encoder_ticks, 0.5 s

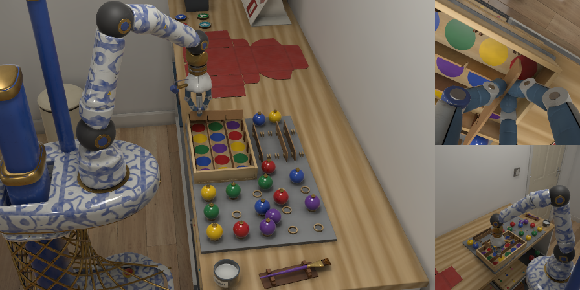R joints -24 11 12 116 -5 53 -50, 375 204 113, 1 -3 -100, 4 100 -3, 0, tips 0 -10 146, 6 5 145, -5 4 146. Torso joints 499. Base. Camera 254 -1313 1191, 9 77 -63, 99 -12 0
1780,2176,2180,3373,1991,2655,1480,0,0,-10,146,6,5,145,-5,4,146,499,0,0,2048

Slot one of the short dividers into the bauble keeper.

1781,2183,2185,3384,1991,2643,1460,0,0,2,141,-5,-2,138,8,-5,137,499,0,0,2048
